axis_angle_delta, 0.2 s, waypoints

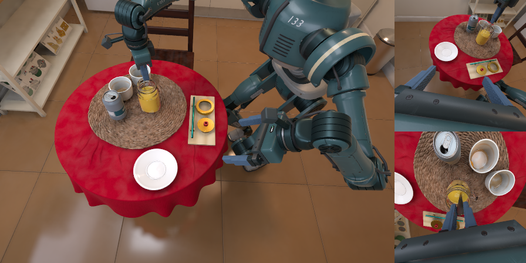R 587 -39 180, -3 1 -100, 4 -100 -1, 16. L 428 328 247, 50 -50 -71, -71 -70 0, 110. Base. Camera 637 530 706, -23 -48 -85, -94 35 5

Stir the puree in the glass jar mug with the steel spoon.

right position: -1.7 0.2 0.3; rotation: -0.40 0.90 0.16 0.1; gripper: 0.8
left position: 0.0 0.0 0.0
base: 0.0 0.0 0.0
